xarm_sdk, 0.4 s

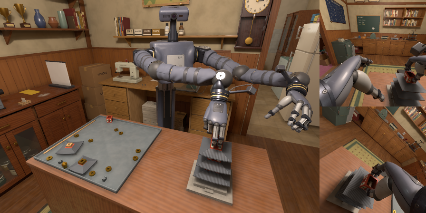R 742 -63 222, 0 0 -100, 80 -60 0, 37, tips 15 20 124, 24 72 126, 6 72 125, -10 42 56, -22 42 51. L 787 145 293, 3 -70 -71, -93 24 -28, 96, tips 15 12 123, 21 -106 124, 4 -106 125, -13 -107 122, -28 -104 102. Base. Camera 1151 -387 580, -88 23 -42, 26 97 -1
right.set_servo_cartesian([741.8, -62.6, 221.6, -180.0, 0.0, 53.5])
right.set_gripper_position(324)
right.move_thumb(15.1, 20.1, 124.2)
right.move_index(23.7, 71.8, 125.5)
right.move_middle(5.9, 71.6, 125.2)
right.move_ring(-9.9, 42.4, 56.0)
right.move_little(-22.0, 41.9, 50.7)
left.set_servo_cartesian([786.5, 144.7, 293.0, -158.8, -40.1, -118.5])
left.set_gripper_position(850)
left.move_thumb(15.1, 12.0, 123.1)
left.move_index(21.1, -105.7, 124.2)
left.move_middle(4.0, -106.2, 125.3)
left.move_ring(-12.5, -106.9, 121.5)
left.move_little(-28.1, -104.4, 102.2)
base.move(0.0, 0.0, 0.0)

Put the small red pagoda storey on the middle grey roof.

right.set_servo_cartesian([742.0, -62.2, 217.9, -180.0, 0.0, 53.5])
right.set_gripper_position(192)
right.move_thumb(15.1, 40.1, 120.2)
right.move_index(22.7, 61.1, 123.3)
right.move_middle(5.6, 60.9, 122.1)
right.move_ring(-10.0, 42.5, 55.8)
right.move_little(-21.6, 41.9, 50.6)
left.set_servo_cartesian([786.5, 144.8, 293.0, -158.8, -40.2, -118.5])
